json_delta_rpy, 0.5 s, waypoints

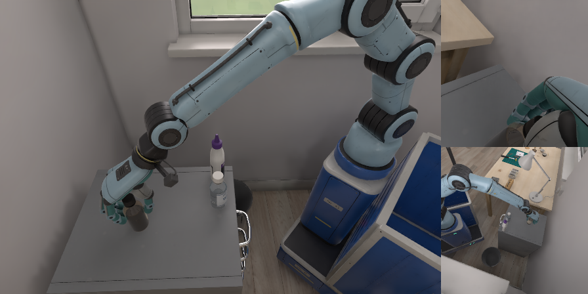R 586 746 66, 0 0 -100, 42 91 0, 43, tips 18 24 148, 25 85 149, 5 84 150, -15 81 145, -33 82 130. Camera 208 831 614, 49 -52 -70, -73 -68 0

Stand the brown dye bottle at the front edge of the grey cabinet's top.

{"arm": {"position": {"x": 0.0, "y": 0.0, "z": 12.7}, "grip": 0.22, "thumb": {"thumb_x": 1.0, "thumb_y": 22.6, "thumb_z": -5.2}, "index": {"index_x": -0.6, "index_y": -13.5, "index_z": -3.2}, "middle": {"middle_x": -0.1, "middle_y": -7.6, "middle_z": -2.6}, "ring": {"ring_x": 0.0, "ring_y": -2.5, "ring_z": 0.0}, "little": {"little_x": 0.1, "little_y": -0.4, "little_z": 0.0}}}
